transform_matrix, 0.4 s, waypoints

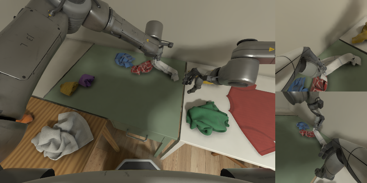R 499 -250 935, -2 26 -97, 100 5 0, 40, tips 14 23 134, 25 79 135, 6 79 135, -11 80 132. L 734 -126 923, -3 2 -100, -92 38 4, 0, tips 19 -52 133, 27 -56 136, 4 -46 132, -11 -50 131. Base. Head 0 53. Camera 130 -2 1395, 59 0 -80, 0 -100 0
right matrix: -0.052 0.998 -0.017 0.499 0.965 0.055 0.256 -0.250 0.257 -0.003 -0.966 0.935; gripper: 0.040; thumb: 0.014 0.023 0.134; index: 0.025 0.079 0.135; middle: 0.006 0.079 0.135; ring: -0.011 0.080 0.132
left matrix: -0.385 -0.923 -0.033 0.734 -0.923 0.384 0.015 -0.126 -0.001 0.036 -0.999 0.923; gripper: 0.000; thumb: 0.019 -0.052 0.133; index: 0.027 -0.056 0.136; middle: 0.004 -0.046 0.132; ring: -0.011 -0.050 0.131
base: 0.000 0.000 0.000
head: 0.000 0.930

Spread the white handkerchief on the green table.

right matrix: -0.052 0.999 -0.017 0.499 0.965 0.055 0.256 -0.250 0.257 -0.003 -0.967 0.934; gripper: 0.039; thumb: 0.014 0.022 0.134; middle: 0.006 0.078 0.135; ring: -0.011 0.079 0.132
left matrix: -0.340 -0.937 -0.079 0.704 -0.940 0.339 0.028 -0.106 0.001 0.084 -0.996 0.965; thumb: 0.023 -0.085 0.114; index: 0.019 -0.031 0.123; middle: 0.005 -0.042 0.129; ring: -0.011 -0.052 0.131
head: 0.001 0.931
